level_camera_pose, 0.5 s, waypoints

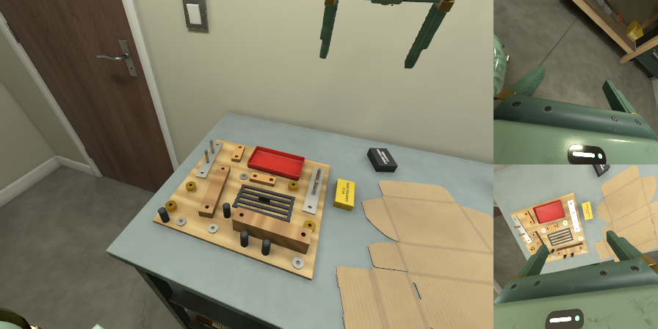R 180 105 361, 9 98 19, 92 -1 -39, 110. L -406 842 -120, -27 51 -82, -94 -31 12, 110. Base. Head 23 43. Camera 1334, 0 68 73, 100 0 0
R545526340509598519592499461110 L399711220473551418406469512110 B500500500 E500500

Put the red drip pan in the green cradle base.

L399710220473551418406469512110 B515572514
